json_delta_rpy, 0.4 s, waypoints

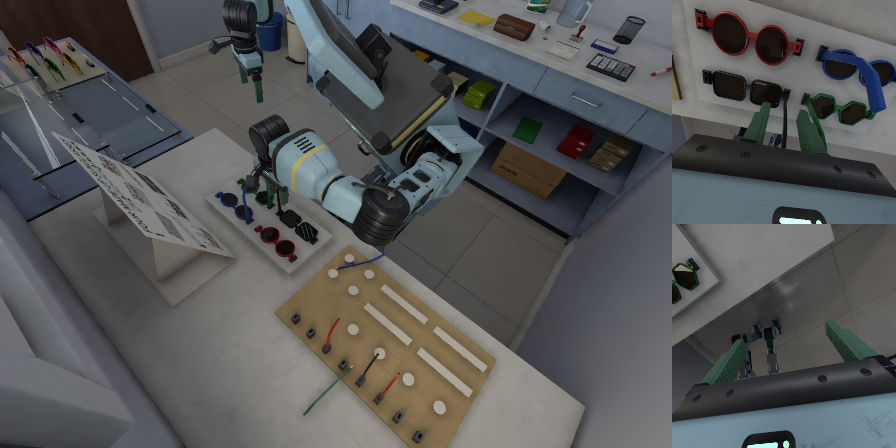R 401 -278 204, 0 0 -100, 0 -100 0, 110. L 487 79 102, -2 -1 -100, 29 -96 0, 38. Base. Camera 702 662 793, -35 -49 -80, -85 52 6

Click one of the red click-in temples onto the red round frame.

{"right": {"position": {"x": 0.1, "y": 0.1, "z": -0.5}}, "left": {"position": {"x": 23.9, "y": 156.6, "z": 5.7}, "rotation": {"roll": 0.5, "pitch": -1.6, "yaw": 0.0}}}
